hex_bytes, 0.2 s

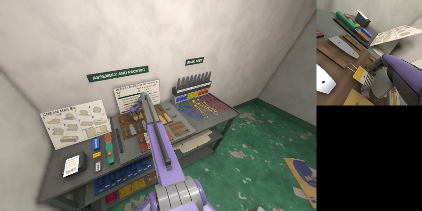R -226 762 783, -3 100 -1, -91 -3 -42, 38, tips 15 20 122, 24 73 123, 6 73 123, -8 30 70, -17 31 62. Base. Camera 1618, 0 62 78, 100 0 0

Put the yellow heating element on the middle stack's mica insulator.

A0C7707BD7F47F9802BFE800800800800800800800800800800800800800800800800800800
